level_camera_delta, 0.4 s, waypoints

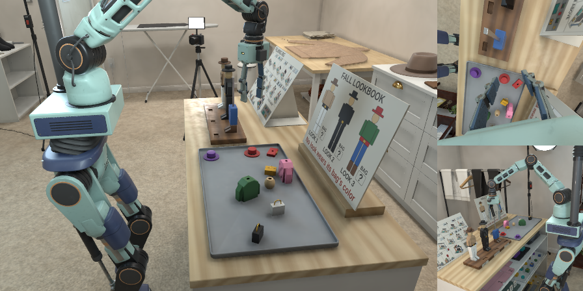R 113 382 1166, -1 100 0, 81 1 59, 62. Base. Camera 586, -1 45 89, 100 2 0

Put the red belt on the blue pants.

R545591445500458499500 B500500500
